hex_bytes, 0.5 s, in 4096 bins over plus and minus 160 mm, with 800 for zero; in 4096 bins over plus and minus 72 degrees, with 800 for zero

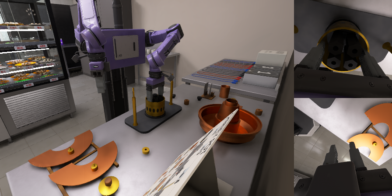R -203 234 621, 0 100 0, 12 0 -99, 30. L 40 348 757, 0 100 0, -69 0 -73, 80. Base. Camera 455, -1 41 91, 100 2 0

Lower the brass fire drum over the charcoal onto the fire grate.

800800800800800800ADC7F9804865805801800118800800800
